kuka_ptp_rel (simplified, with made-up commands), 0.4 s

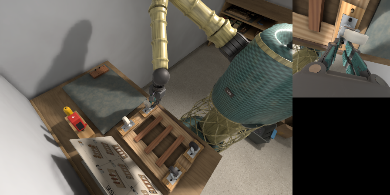R joints 125 39 42 129 -83 -56 52, 562 -151 935, 2 0 -100, 42 -91 1, 20. Torso joints 667. Base. Camera 821 259 1652, -25 -52 -81, -94 33 8

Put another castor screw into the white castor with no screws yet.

PTP_REL {A1 4.34, A2 2.57, A3 1.85, A4 -0.65, A5 5.91, A6 -4.14, A7 -4.93}
